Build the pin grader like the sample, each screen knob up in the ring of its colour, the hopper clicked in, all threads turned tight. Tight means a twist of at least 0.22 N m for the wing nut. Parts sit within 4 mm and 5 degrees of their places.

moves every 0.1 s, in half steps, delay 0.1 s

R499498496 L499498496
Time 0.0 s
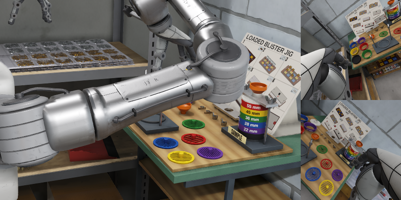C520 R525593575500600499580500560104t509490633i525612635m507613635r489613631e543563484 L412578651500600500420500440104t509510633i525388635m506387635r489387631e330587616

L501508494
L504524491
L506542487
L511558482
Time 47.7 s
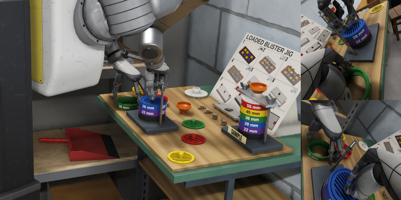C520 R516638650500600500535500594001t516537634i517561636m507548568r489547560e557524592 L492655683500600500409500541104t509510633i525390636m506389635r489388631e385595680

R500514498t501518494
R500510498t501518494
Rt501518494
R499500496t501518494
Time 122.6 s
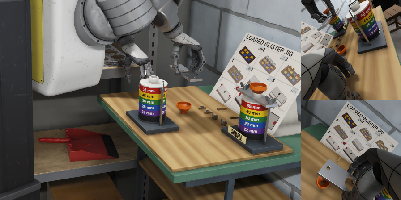C520 R537613661501600501591499541040t514522634i525579635m506579635r489579631e543502595 L498644705500600500419500559045t514480634i525419636m507419635r489418631e399580690

R416440460t501529492 L500496498
R414458458t501529492
R418480459t501529492
R440514471t501529492m500492498
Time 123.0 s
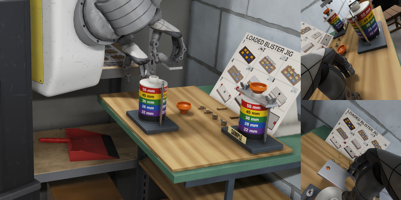C520 R519605652500600500591499541040t514522634i525579635m506579635r489579631e535493594 L498644705500600500419500559045t514480634i525419636m507419635r489418631e399580690

R468542484t501529492
R487546492t501529492e487532526
R497534495t501529492
R501516496t501529492
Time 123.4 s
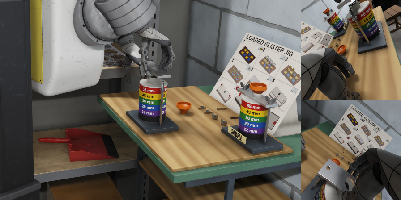C520 R515613651500600500591500541040t514522634i525579635m507579635r489579631e531497599 L498644705500600500419500559045t514480634i525419636m507419635r489418631e399580690

Rt501529492
R499496496t501529492
Rt501529492
Rt501529492 Li500499500m500499500r500499500
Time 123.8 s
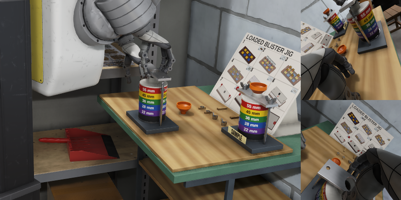C520 R515614651500600500591500541040t514522634i525579635m507579635r489579631e531499600 L498644705500600500419500559045t514480634i525419636m507419635r489418631e399580690

R500500498t501529492 Lt499504500i500496500m500495500r500496500
R500502498498498500500t501529492r500495499 Lt499507500i500492500m500492500r500492500
R500504498t501529492 Lt499509500i500491500m500491500r500491500
R501504496t501529492 Lr500494500
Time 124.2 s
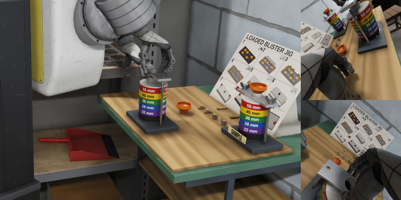C520 R515615651500600499591500542040t514522634i525579635m507579635r488579631e531499600 L498644705500600500419500559058t513486634i525412636m507412635r489411631e399580690

R501504496t501529492
R500502498t501529492
Rt501529492
R498500498t501529492
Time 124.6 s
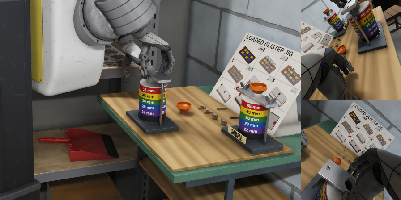C520 R515616651500600499591500542040t514522634i525579635m507579635r488579631e531500600 L498644705500600500419500559064t512489634i525409636m507409635r489408631e399580690

R497500495t501529492
R497500493t501529492
R501500494t501529492
Rt500529492
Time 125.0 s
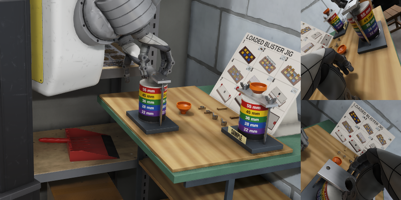C520 R515616651500600499591500542040t514522634i525579635m507579635r488579631e531500601 L498644705500600500419500559064t512489634i525409636m507409635r489408631e399580690

R503500496t500529492
R500502498t500529492
R498506498t500529492
R498512498t500529492
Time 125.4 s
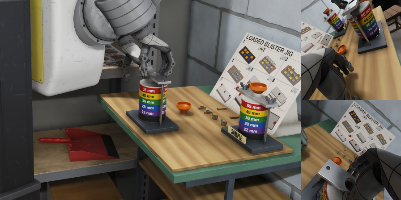C520 R515617651500600499591500542040t514522634i525579635m507579635r488579631e531501601 L498644705500600500419500559064t512489634i525409636m507409635r489408631e399580690

R500514498t500529492i498485497
R501514496t500529492
R501512496t500529492
R501510496t500528492
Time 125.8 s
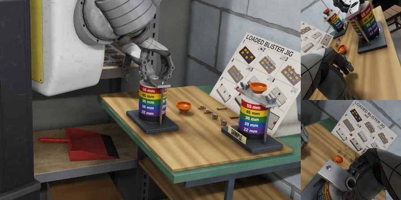C520 R515621651500600499591500542040t514522634i524579635m506579635r488579631e531504602 L498644705500600500419500559064t512489634i525409636m507409635r489408631e399580690

Rt500528492i499484496
Rt500529492
Rt500529492
Rt500529492
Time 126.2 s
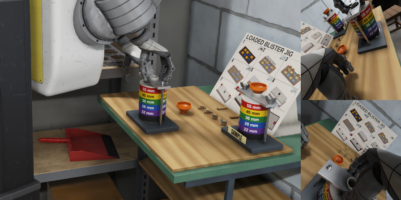C520 R515621651501600499591500542040t514522634i525578635m506579635r488579631e531504603 L498644705500600500419500559064t512489634i525409636m507409635r489408631e399580690

R499504496t500522495i499489498m500494499r501496499
Rt500507499i500496500m500498500r500499500
R499506496t500499500i500501500m500501500r500501500
hold
Ri500501500m500501500r500501500
Rt500499500i500502500m500501500r500501500
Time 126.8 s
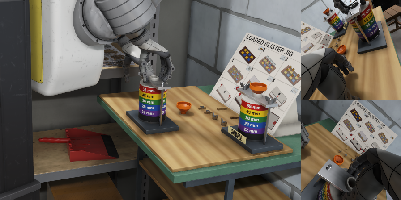C520 R515621651501600499591500542043t514520634i525579635m507580635r489580631e531504603 L498644705500600500419500559064t512489634i525409636m507409635r489408631e399580690

R501504496t500498500i500504500m500504500r500503500
R499488496t499493500i500509500m500508500r500507500
R499468496t499492500i500511500m500510500r500507500
R501442496500498498500t499495500i500506500m500505500
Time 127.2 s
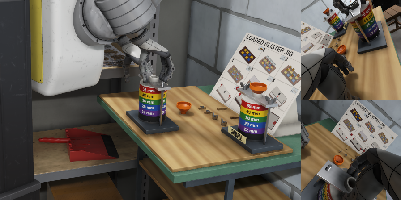C520 R515620651500600499591500542053t513516634i525585635m507586635r489585631e531502601 L498644705500600500419500559064t512489634i525409636m507409635r489408631e399580690

R505430497t500499500i500501500m500501500
R521450508500496500500t500501500i500498500m500498500
R547484523500494500500e525498486
R567520535502494500500t500501500e531526497
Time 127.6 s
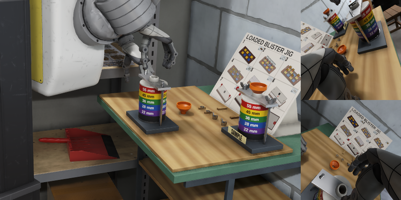C520 R518609652501600499590499544058t512513634i525588635m507588635r489588631e534496596 L498644705500600500419500559064t512489634i525409636m507409635r489408631e399580690

R574546540502494498500
R578558541502492498500
R576558540502492498500
R576556538504492499500
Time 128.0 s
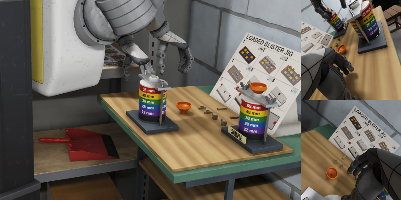C520 R534619662502600499587499549057t513514634i525588635m507588635r489588631e542507598 L498644705500600500419500559064t512489634i525409636m507409635r489408631e399580690

R576558538504492499500
R576560540504494499500
R576560540505494497500
R572560538504494499500
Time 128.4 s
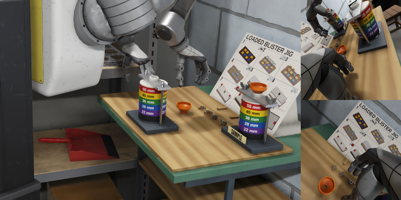C520 R551632671502600501584498554057t513514634i525588635m507588635r489588631e549522599 L498644705500600500419500559064t512489634i525409636m507409635r489408631e399580690

R567560535504496499500
R556556528
R541550522502498498500
R524540513
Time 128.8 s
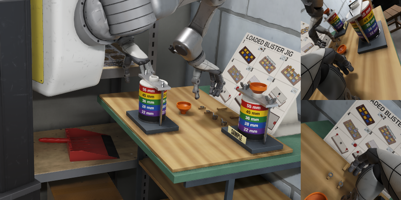C520 R565645678503600501583497556057t513514634i525588635m507588635r489588631e551537599 L498644705500600500419500559064t512489634i525409636m507409635r489408631e399580690

R509528504
R500514498
R499504496
hold
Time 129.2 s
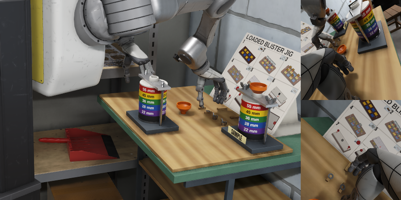C520 R567650680503600502583496556057t513514634i525588635m507588635r489588631e551542599 L498644705500600500419500559064t512489634i525409636m507409635r489408631e399580690

hold
Ri500501501m500499500
Rt499495501i498507502m499489497r500493498
Rt497486501i495516501m499469478r499475488
Rt497480500i494520499m500463458r500457462
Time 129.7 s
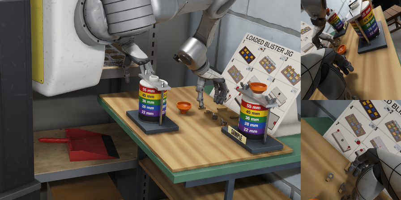C520 R567650680503600502583496556060t512508635i523596637m506574629r488578628e551542599 L498644705500600500419500559064t512489634i525409636m507409635r489408631e399580690

Rt497482498i494517497m501474453r500464447
Ri496509498m501490468r502482458
Rm501499488r501499478
Rm500499495r501501492
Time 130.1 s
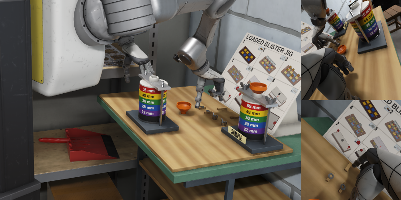C520 R567650680503600502583496556073t509491633i517612634m507548582r489543575e551542599 L498644705500600500419500559064t512489634i525409636m507409635r489408631e399580690

Rt500499500
Rt501506501i500497501
R498500498t502509501i500494501
R500502498t502512501i500491501
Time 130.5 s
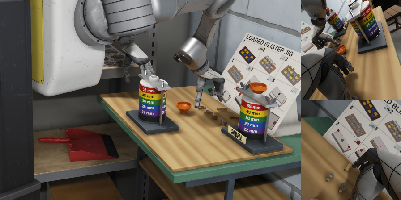C520 R567650680503600502583496556068t509493634i517609635m507547580r489543572e551542599 L498644705500600500419500559064t512489634i525409636m507409635r489408631e399580690

R501502496t502510500i500490500
R501502496t502510498i500490499
R499504496t502509495i500491496
R499506496t502510492i499490493
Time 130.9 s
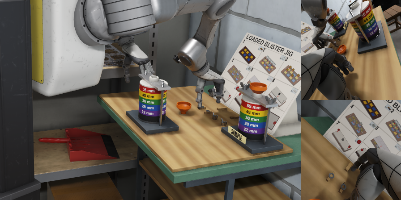C520 R567651680503600502583496556048t512507633i517596635m507547580r489543572e551543600 L498644705500600500419500559064t512489634i525409636m507409635r489408631e399580690

R500506498t503509490i500490491
R500506498t502510492i500490491
R499506496t502510496i501491495
R499506496t501508499i501491498
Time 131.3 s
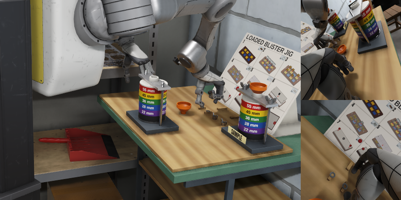C520 R567653680503600502583496556026t515521622i517581624m507547580r489543572e551545600 L498644705500600500419500559064t512489634i525409636m507409635r489408631e399580690

R501508496i501490500e505528497
R501508496i501489500e507528493
R501508496t500502500i500494500
R499508496t501504500i501494500
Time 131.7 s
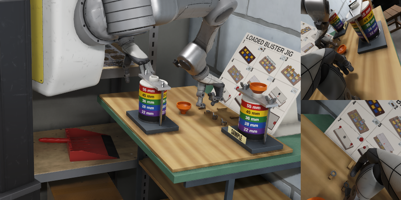C520 R567655680503600502583496556016t516526622i518570624m507547580r489543572e551547599 L498644705500600500419500559064t512489634i525409636m507409635r489408631e399580690

R499508496t501506500
R499508496
R498510498t501505500
R498510498t500502499i500498499e500530498
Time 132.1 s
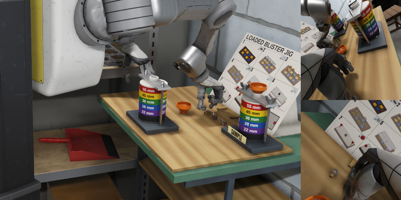C520 R567657680503600502583496556009t517532622i519566624m507547580r489543572e551549599 L498644705500600500419500559064t512489634i525409636m507409635r489408631e399580690

R501510496t501507498i501492497m500500498r500500498e505530493
R501508494t501502500i500500499m500501500r500500499e503526496
Rt500505499i500496498m500501500r500500499
Rt500499501i499504501m500500502r500500501
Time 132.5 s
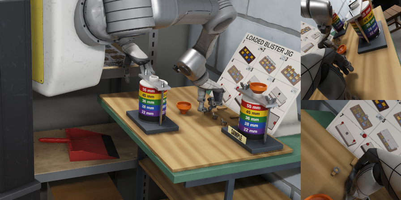C520 R567660680503600502583496556002t518537621i519563622m507547579r490543570e552553598 L498644705500600500419500559064t512489634i525409636m507409635r489408631e399580690

Rm500500501
hold
R499500496t500501501i500497501
R499502496t500503501
Ri500496501
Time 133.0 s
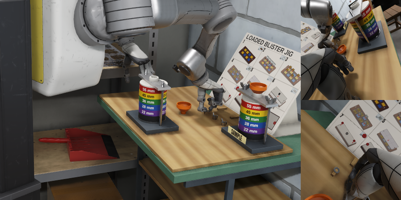C520 R567659680503600502583496556003t517537622i518565624m507547580r489543571e552553598 L498644705500600500419500559064t512489634i525409636m507409635r489408631e399580690

Rt501505500i501495500
R499504496t501505500i501494500
Rt500502499i500497499
R497502495t501505498i501495497m500500498r500500498
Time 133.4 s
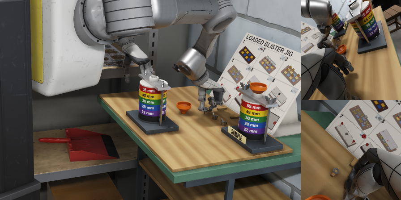C520 R567659680504600503583496556000t518539623i519563625m507547580r489543571e552553598 L498644705500600500419500559064t512489634i525409636m507409635r489408631e399580690

R497494495t501507497i501493496m500500496r500500497
R497486495r500500497
R499480496m500500497r500500497
R497472491m500500497r500500497
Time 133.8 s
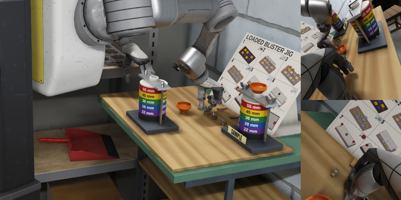C520 R567657680503600502583496556000t518539623i519564624m507547576r490543568e553551598 L498644705500600500419500559064t512489634i525409636m507409635r489408631e399580690

R492464488t501505498i501494497m500500497r500500497
R485454481500498500500t501504499i501495498m500500497r500500497
R475442471500496500500r500501498
R463434459500494500500
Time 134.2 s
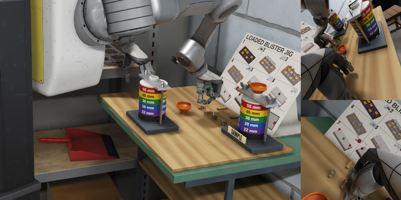C520 R564648677504600503582495557000t518539623i519564624m507547573r490544564e555540596 L498644705500600500419500559064t512489634i525409636m507409635r489408631e399580690

R450432448500494500500t501505498
R442432439498492502500i501495498
R439436434498492502500t501506497i501494497m500501499r500501499
R437440432498492502500i501493497m500501498
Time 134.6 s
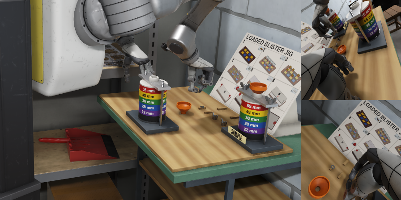C520 R552634665503600504578495562000t518539623i519564624m507547572r489545564e557522592 L498644705500600500419500559064t512489634i525409636m507409635r489408631e399580690

R437444432498492500500t501507498m500501497r500501498
R435444431498492500500t501507498r499501498
R436444429498492502500t501507498m500500498
R436446429498492502500r500501498e487444483
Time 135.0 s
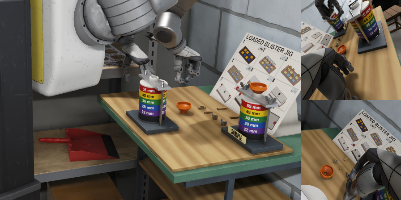C520 R538622651503600504574495567000t518539623i519564625m507548569r489546561e556508587 L498644705500600500419500559064t512489634i525409636m507409635r489408631e399580690

R437448432498492500500
R442454437
R449464446498498502500
R461478458
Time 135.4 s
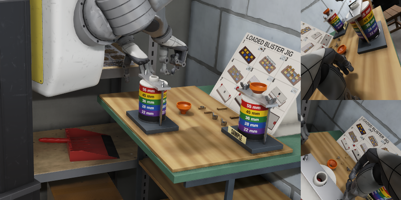C520 R526612638503600504572495569000t518539623i519564625m507548568r489547560e553498585 L498644705500600500419500559064t512489634i525409636m507409635r489408631e399580690

R475494471
R487502483t501506498
R496502491t501504499i501495498m500500501r500499501
Rm500500502r500499503
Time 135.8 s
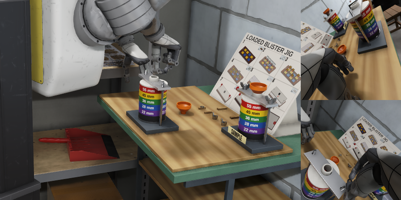C520 R522611634503600503572496569000t518539623i519564625m507548569r489547560e551498585 L498644705500600500419500559064t512489634i525409636m507409635r489408631e399580690

Rm500499503r500499504
Rm500499503r500499503
hold
hold
R500500498
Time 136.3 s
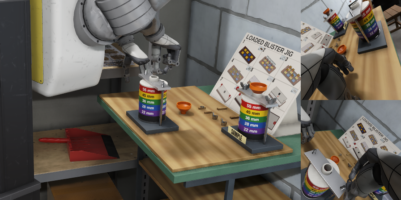C520 R522612634503600503572496569000t518539623i519563625m507547572r489545564e551498585 L498644705500600500419500559064t512489634i525409636m507409635r489408631e399580690

hold
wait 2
R499508494
R499518494
R501526494
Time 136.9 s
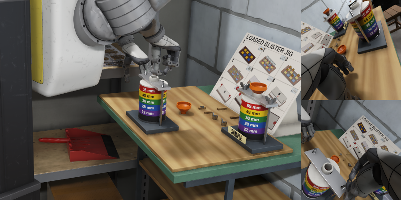C520 R522614634503600503572496570000t518539623i519563625m507547572r489545564e552499586 L498644705500600500419500559064t512489634i525409636m507409635r489408631e399580690

R501530496
R499522496
R499510496
R499504496
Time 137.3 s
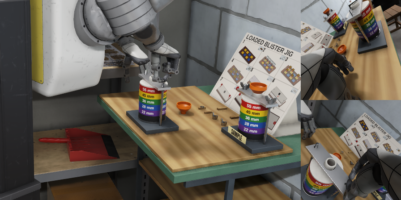C520 R522618634503600503572496570000t518539623i519563625m507547572r489545564e552504589 L498644705500600500419500559064t512489634i525409636m507409635r489408631e399580690

R500504498
R500508498e497506508
R501510496
R499510496
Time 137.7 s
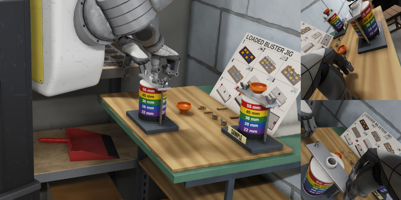C520 R522620634503600503572496570000t518539623i519563625m507547572r489545564e551505590 L498644705500600500419500559064t512489634i525409636m507409635r489408631e399580690

R501508496
R501504496
hold
hold
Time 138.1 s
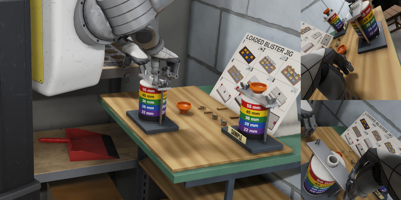C520 R522622634503600503572496570000t518539623i519563625m507547572r489545564e551506591 L498644705500600500419500559064t512489634i525409636m507409635r489408631e399580690

hold
Rt500502499i500498499m500500501
R500500498t500501500i500499500m500500501
Rt500499500i500501500m500500499
Rm500500499
Rt500498500i500502500
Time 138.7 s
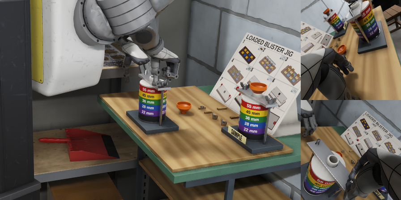C520 R522622634503600503572496570000t518539623i519564625m507547572r489545564e551506591 L498644705500600500419500559064t512489634i525409636m507409635r489408631e399580690

Rt499495500i499504500m500500504r500499503
Rt499493499i499506499m500500506r500499505
Ri499504499m500500506r500499505
Rm500499503r500500504
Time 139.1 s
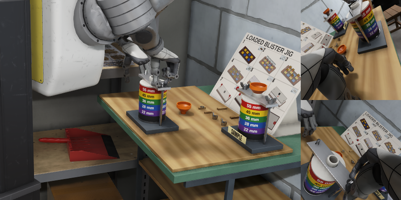C520 R522622634503600503572496570008t517533623i518569624m507547576r489544568e551506591 L498644705500600500419500559064t512489634i525409636m507409635r489408631e399580690

Rt500499500m500500502
Rm500501502r500500502
hold
R499488496
R499472496
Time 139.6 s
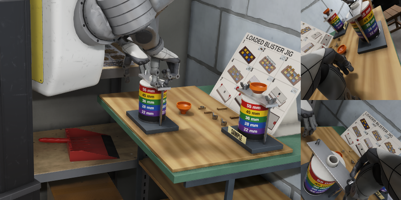C520 R522622634503600503572496569011t517531622i518570624m507547580r489544571e551505590 L498644705500600500419500559064t512489634i525409636m507409635r489408631e399580690

R502454500
R505438505500502500500
R518456524500504500500
R537502552500506500500
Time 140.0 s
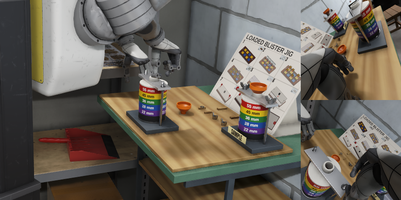C520 R523611635503600503573496569011t517531622i518570624m507547580r489544571e552498585 L498644705500600500419500559064t512489634i525409636m507409635r489408631e399580690

R552538570500506500500
R557550575500506500500e508554524
R557550575502508500500e503558527
R554548575502508500500
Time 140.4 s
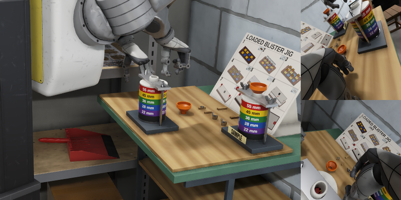C520 R534619651503600502576497565011t517531622i518570624m507547580r489544571e554508590 L498644705500600500419500559064t512489634i525409636m507409635r489408631e399580690

R554546573502508498500
R556548573502508498500
R555550575502508500500
R555550575502506500500
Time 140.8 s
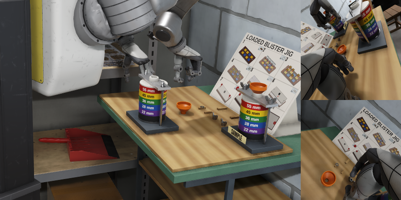C520 R546630667503600501580497560011t517531622i518570624m507547580r489544571e553523595 L498644705500600500419500559064t512489634i525409636m507409635r489408631e399580690

R554550573504506499500
R551552568504506499500
R544552561
R536548549502502498500
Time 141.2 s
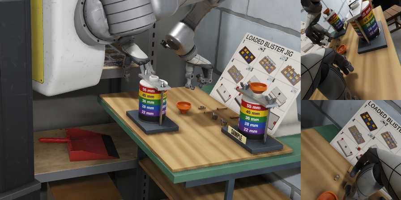C520 R557641683503600501582497557011t517531622i518570624m507547580r489544571e550541600 L498644705500600500419500559064t512489634i525409636m507409635r489408631e399580690

R525542531
R514534515
R506522503
R498510498
